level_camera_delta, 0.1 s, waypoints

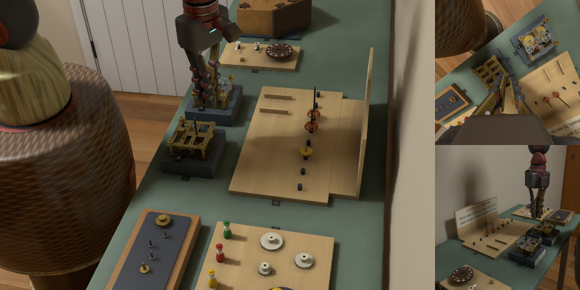R -62 620 897, 0 100 0, 72 0 70, 9. Camera 744, -5 64 76, 100 8 0

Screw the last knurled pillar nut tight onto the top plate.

R493523499500458501498
